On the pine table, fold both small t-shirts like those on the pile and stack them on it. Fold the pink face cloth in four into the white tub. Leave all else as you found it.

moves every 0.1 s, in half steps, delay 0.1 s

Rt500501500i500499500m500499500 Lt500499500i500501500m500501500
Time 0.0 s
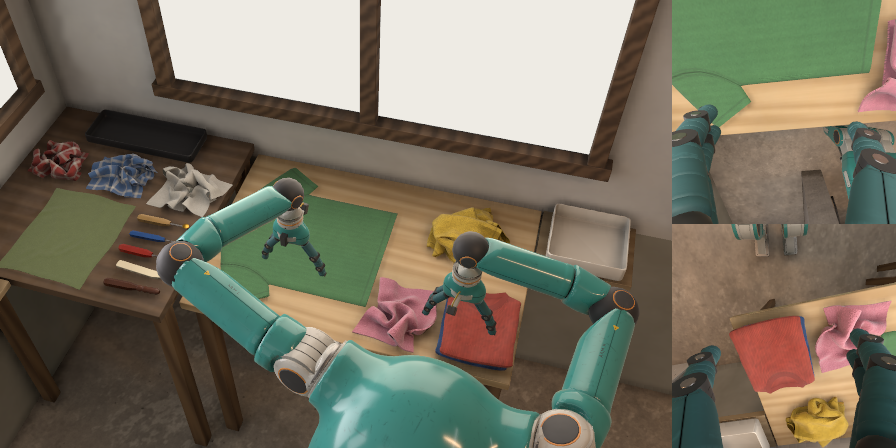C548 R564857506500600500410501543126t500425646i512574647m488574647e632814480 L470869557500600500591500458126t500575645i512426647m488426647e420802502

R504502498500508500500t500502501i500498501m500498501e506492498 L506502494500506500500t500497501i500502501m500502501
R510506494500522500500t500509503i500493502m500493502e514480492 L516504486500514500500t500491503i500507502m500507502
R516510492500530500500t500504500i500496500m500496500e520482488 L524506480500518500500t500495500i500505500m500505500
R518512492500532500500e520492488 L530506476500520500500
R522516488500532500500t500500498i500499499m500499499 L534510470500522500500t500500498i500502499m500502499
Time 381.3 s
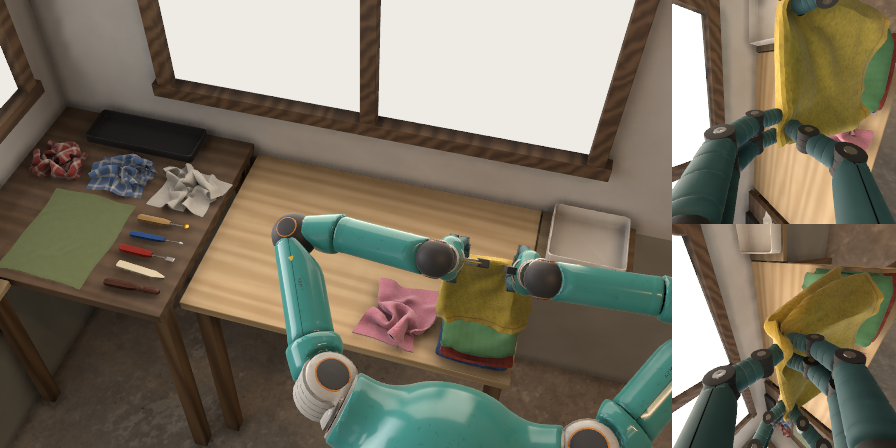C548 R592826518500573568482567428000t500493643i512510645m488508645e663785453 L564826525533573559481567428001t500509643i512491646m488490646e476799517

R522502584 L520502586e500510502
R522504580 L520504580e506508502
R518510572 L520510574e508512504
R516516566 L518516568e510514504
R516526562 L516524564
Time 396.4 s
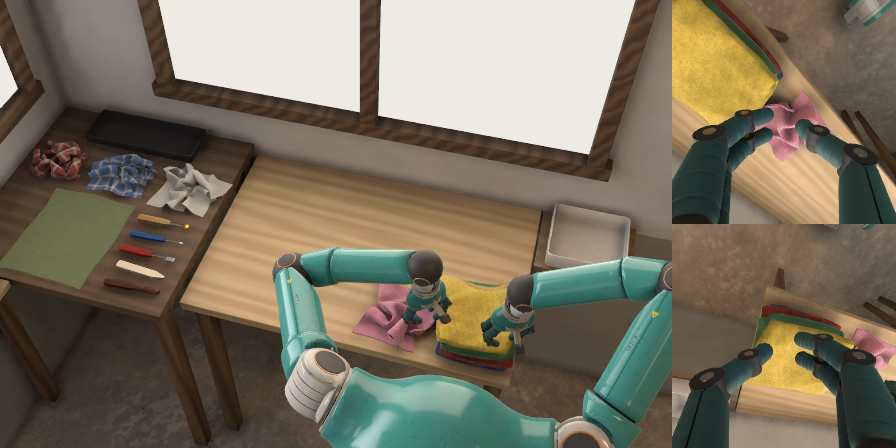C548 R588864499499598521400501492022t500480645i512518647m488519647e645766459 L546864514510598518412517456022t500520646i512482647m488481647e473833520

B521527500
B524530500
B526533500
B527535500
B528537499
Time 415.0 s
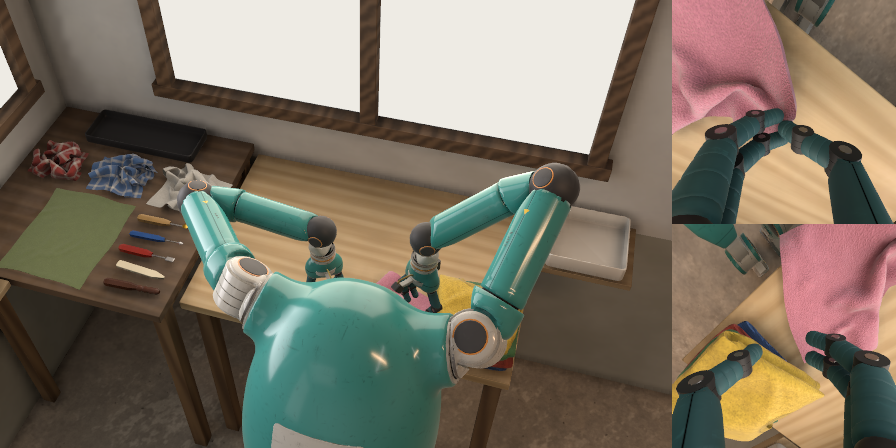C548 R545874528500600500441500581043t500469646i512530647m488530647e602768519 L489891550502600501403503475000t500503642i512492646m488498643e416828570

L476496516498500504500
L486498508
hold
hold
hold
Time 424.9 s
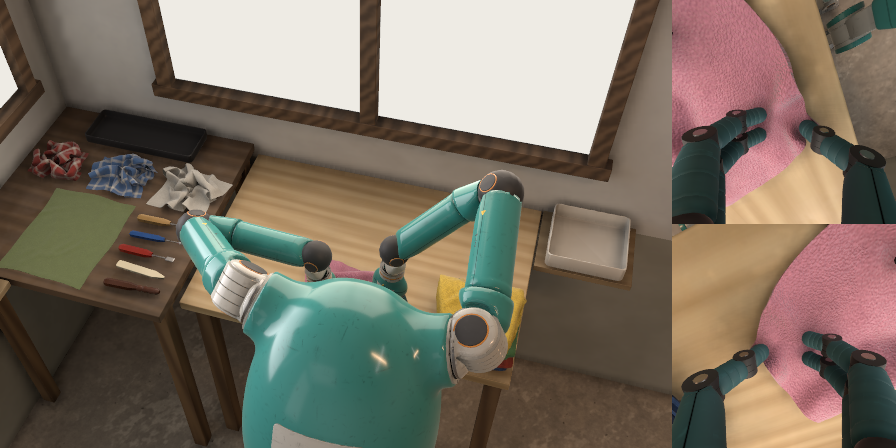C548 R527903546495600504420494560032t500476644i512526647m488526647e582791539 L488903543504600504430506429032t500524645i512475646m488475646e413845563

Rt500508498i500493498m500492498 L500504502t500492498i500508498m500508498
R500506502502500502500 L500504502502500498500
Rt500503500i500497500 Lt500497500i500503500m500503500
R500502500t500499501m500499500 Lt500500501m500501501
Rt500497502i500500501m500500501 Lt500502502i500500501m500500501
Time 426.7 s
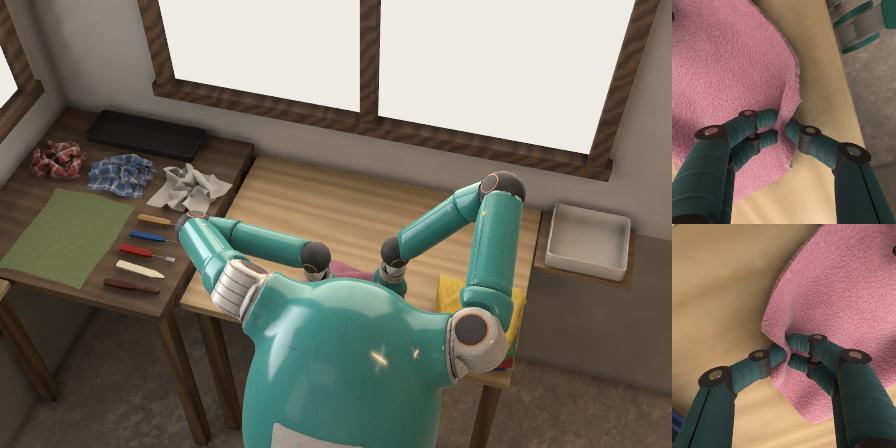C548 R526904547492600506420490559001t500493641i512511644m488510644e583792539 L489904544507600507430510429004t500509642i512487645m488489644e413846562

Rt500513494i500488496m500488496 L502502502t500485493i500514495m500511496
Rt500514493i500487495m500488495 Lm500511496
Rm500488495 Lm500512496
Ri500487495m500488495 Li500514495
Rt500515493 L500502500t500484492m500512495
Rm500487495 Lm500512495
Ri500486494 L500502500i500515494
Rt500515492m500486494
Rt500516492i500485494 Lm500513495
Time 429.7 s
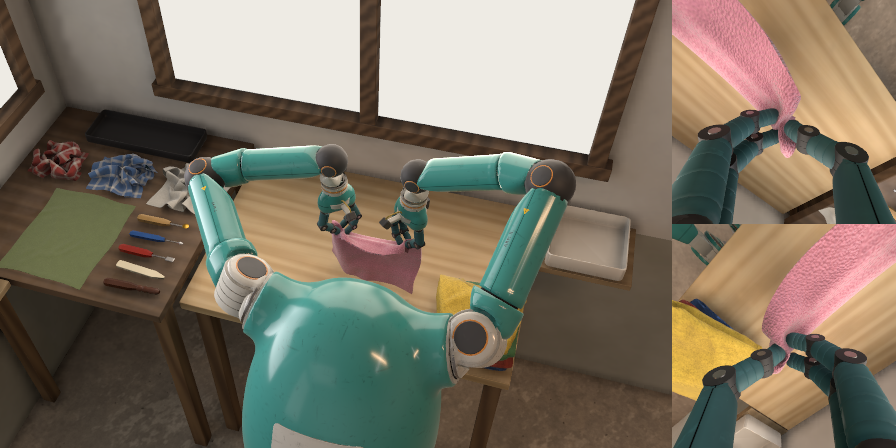C548 R538851558496600506444492583000t500493643i512510645m488509645e599764518 L499851569507600503410507457002t500509643i512488645m488491645e423811573

R506474498500506500500 L502474504
L500490502500502500500
R502500498
R502502498498500498500
hold
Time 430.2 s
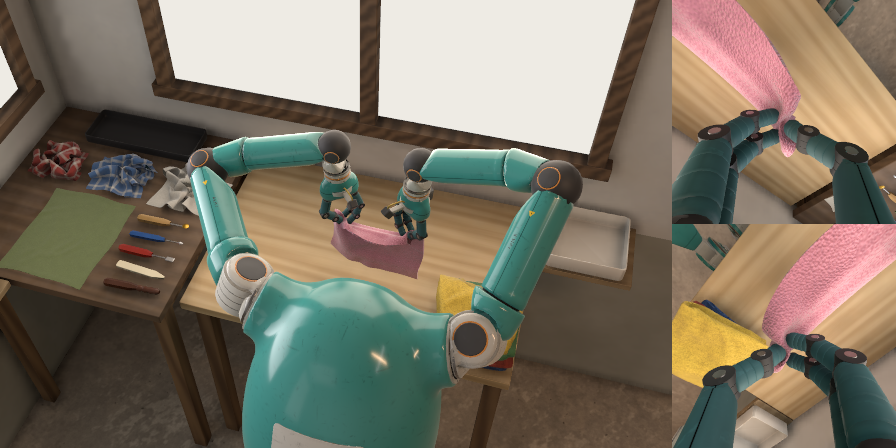C548 R539844557496600506448492585000t500493643i512510645m488509645e601761514 L501844569507600502408507461002t500509643i512487645m488491645e425806574

hold
hold
hold
hold
hold
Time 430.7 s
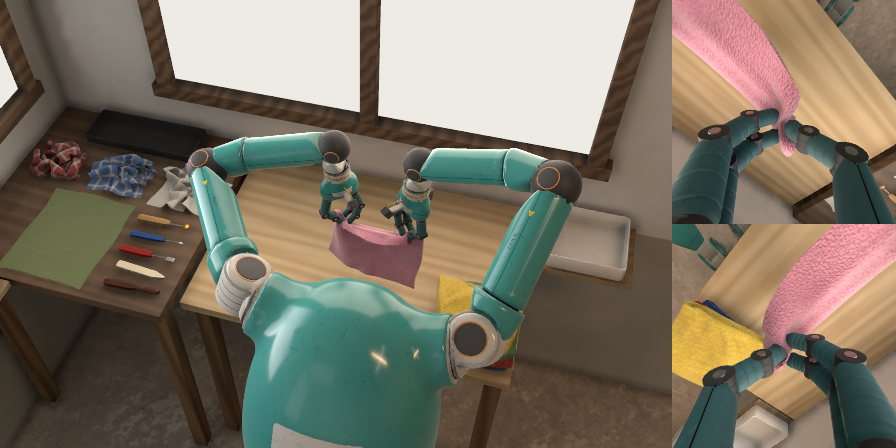C548 R539844557496600506448493585000t500493643i512510645m488509645e600761515 L501844569507600502408507461002t500509643i512487645m488491645e425806574

hold
hold
hold
hold
hold
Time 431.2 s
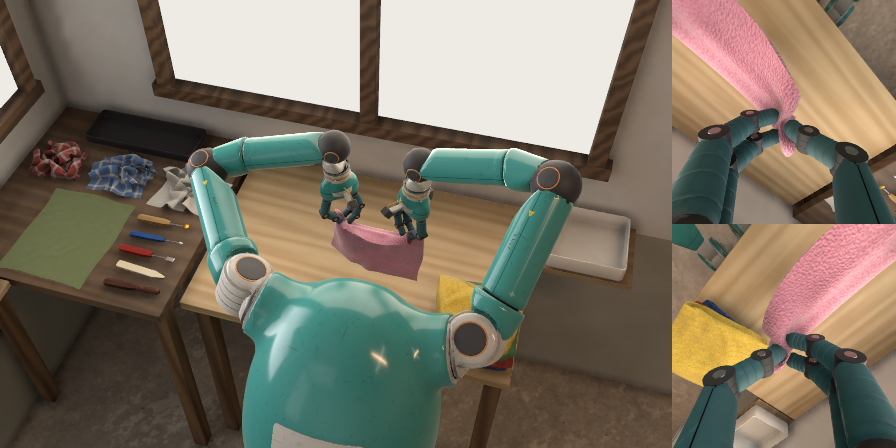C548 R539844557496600506448493585000t500493643i512510645m488509645e600761515 L501844569507600502408507461002t500509643i512487645m488491645e425806574

hold
hold
hold
hold
hold
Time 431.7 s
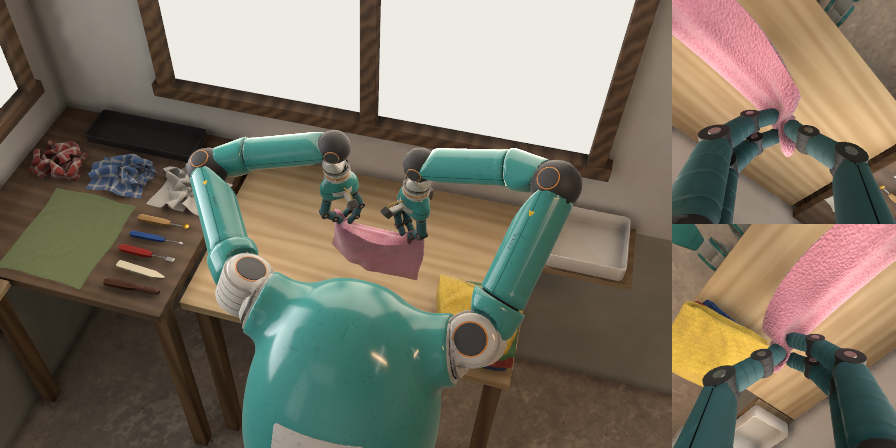C548 R539844557496600506448493585000t500493643i512510645m488509645e600761515 L501844569507600502408507461002t500509643i512487645m488491645e425806574

hold
R502502500
hold
hold
hold
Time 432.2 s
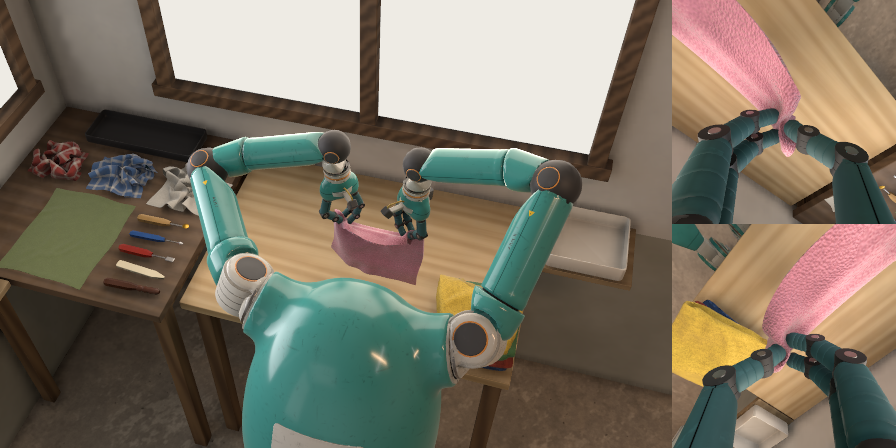C548 R539844557496600506448493585000t500493643i512510645m488509645e600761515 L501844569507600502408507461002t500509643i512487645m488491645e425806574

hold
hold
hold
hold
hold
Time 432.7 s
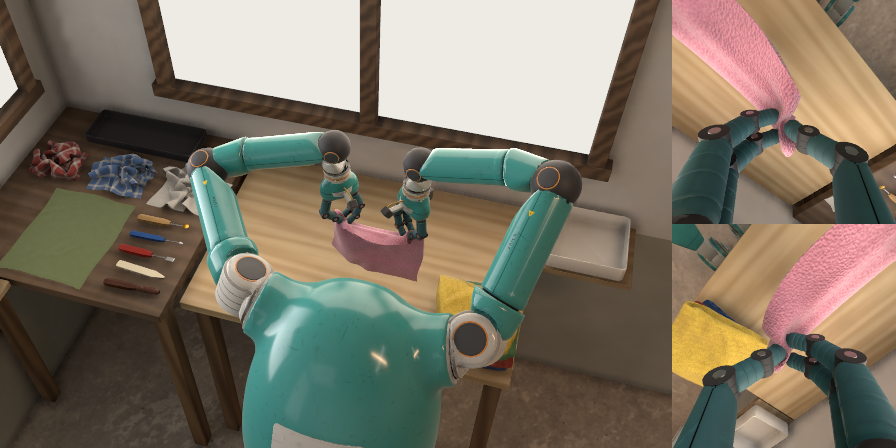C548 R539844557496600506448493585000t500493643i512510645m488509645e600761515 L501844569507600502408507461002t500509643i512487645m488491645e425806574

hold
hold
hold
hold
hold
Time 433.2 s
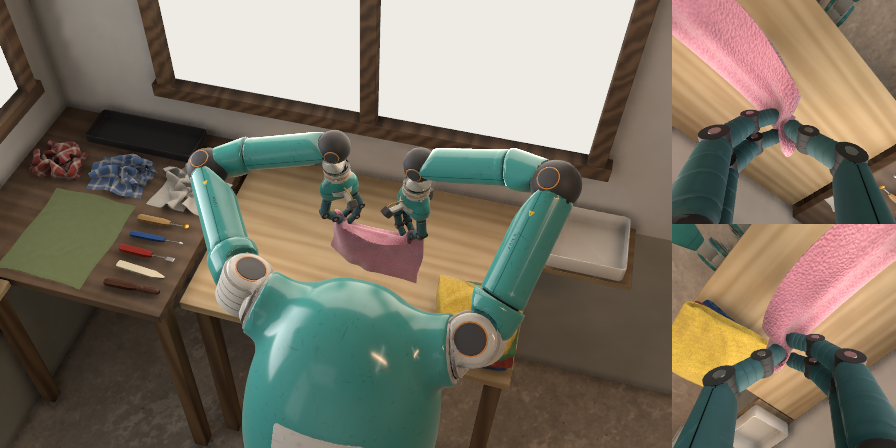C548 R539844557496600506448493585000t500493643i512510645m488509645e600761515 L501844569507600502408507461002t500509643i512487645m488491645e425806574

hold
hold
hold
hold
hold
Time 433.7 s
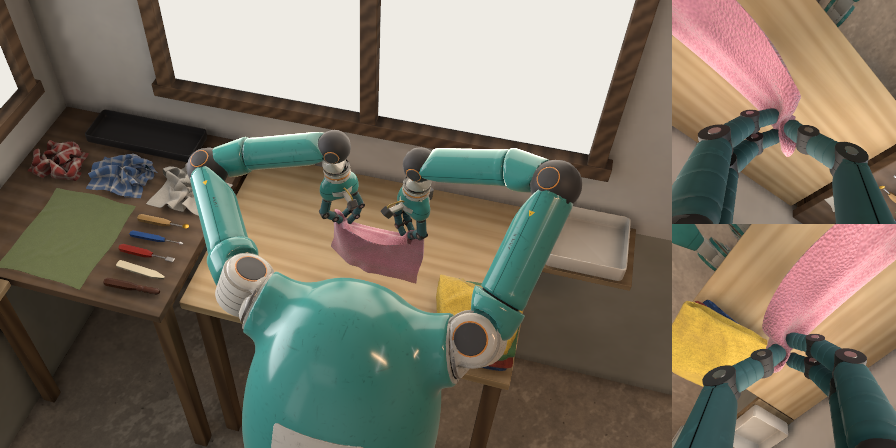C548 R539844557496600506448493585000t500493643i512510645m488509645e600761515 L501844569507600502408507461002t500509643i512487645m488491645e425806574

hold
hold
hold
hold
hold
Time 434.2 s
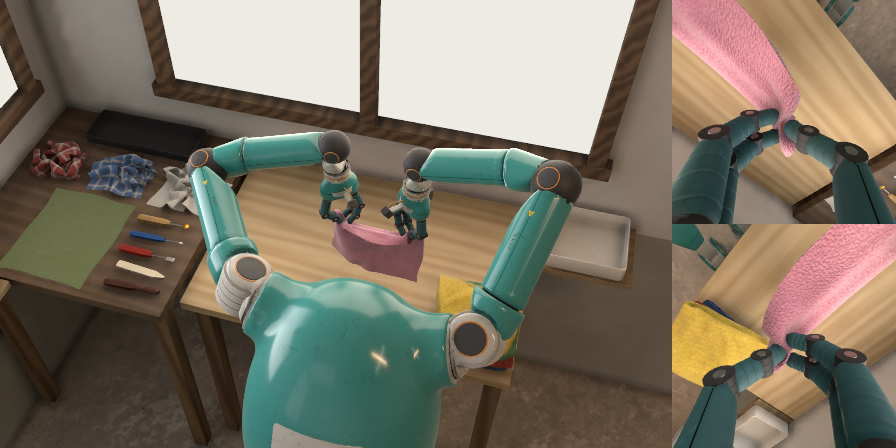C548 R539844557496600506448493585000t500493643i512510645m488509645e600761515 L501844569507600502408507461002t500509643i512487645m488491645e425806574

hold
hold
hold
hold
hold
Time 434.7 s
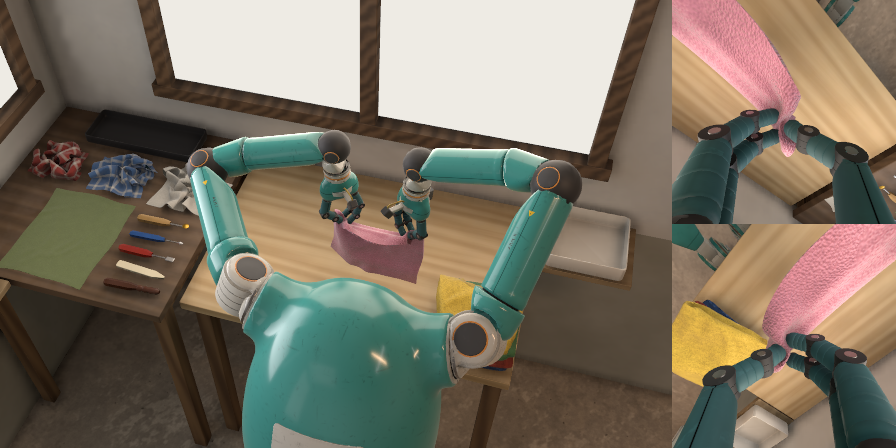C548 R539844557496600506448493585000t500493643i512510645m488509645e600761515 L501844569507600502408507461002t500509643i512487645m488491645e425806574

hold
hold
hold
hold
hold
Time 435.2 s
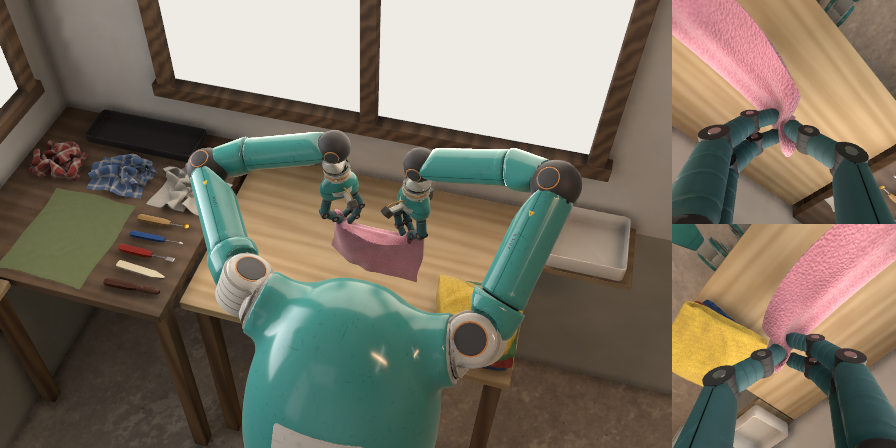C548 R539844557496600506448493585000t500493643i512510645m488509645e600761515 L501844569507600502408507461002t500509643i512487645m488491645e425806574

hold
hold
hold
hold
hold
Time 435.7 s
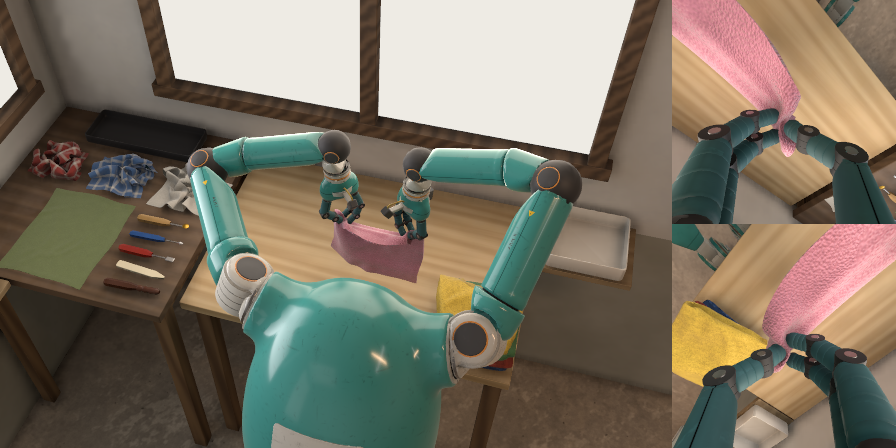C548 R539844557496600506448493585000t500493643i512510645m488509645e600761515 L501844569507600502408507461002t500509643i512487645m488491645e425806574

hold
R496506484 L492506484
R492508464 L488508466
R488510450e498482486 L484510452
R488512444 L484512446
R488514446 L484514448
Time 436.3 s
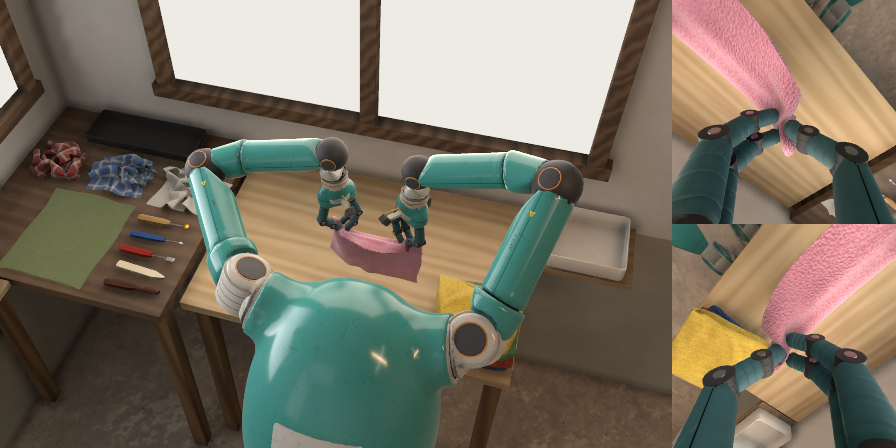C548 R538845551496600506448493585000t500493643i512510645m488509645e600759513 L499845563507600502408507461002t500509643i512487645m488491645e423806573

R490518458 L486518458
R498526484 L494528484
R504538508 L502538508
R510546522 L506546524
R512546528e494522524 L508546530
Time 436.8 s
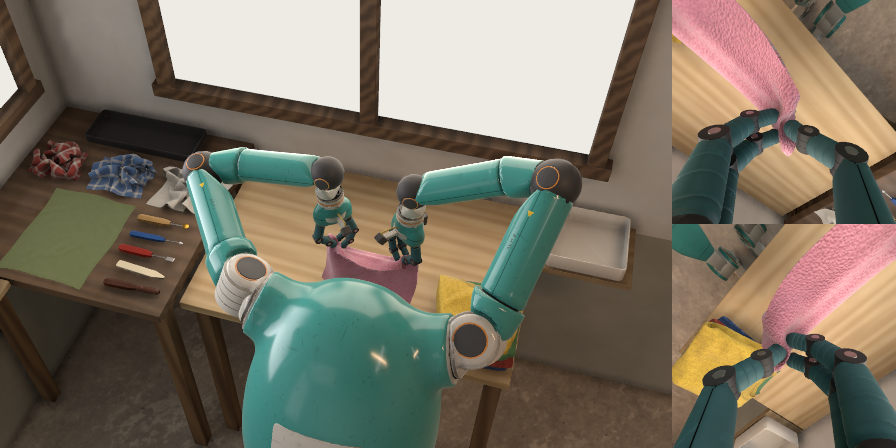C548 R536851544496600506448493585000t500493643i512510645m488509645e599759514 L497851556507600502408507461002t500509643i512487645m488491645e422808573

R512542534e494520522 L508542534
R514538536 L508538538
R514536540 L510536540
R516534542 L512534542
R516534542 L512532542
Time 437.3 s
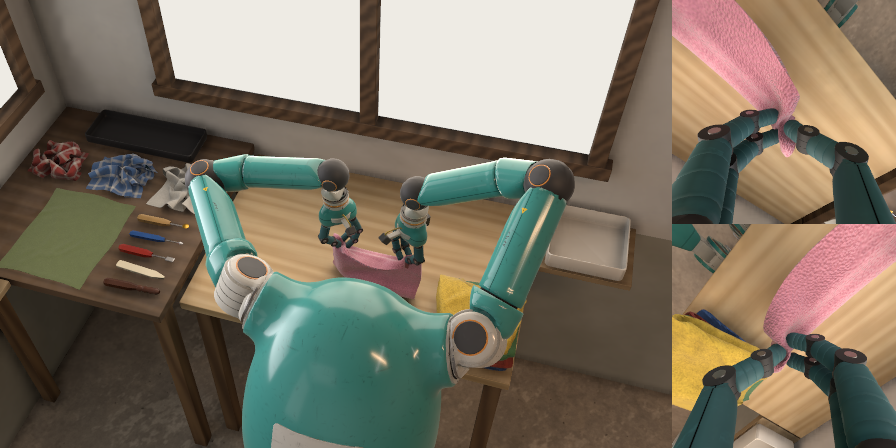C548 R539861553496600506448493585000t500493643i512510645m488509645e599766519 L500861565507600502408507461002t500509643i512487645m488491645e423815573

R516534542 L512532544
R516534542 L512534546
R516536544e494526520 L512536546
R516536546 L512536546
R516534546 L512534546
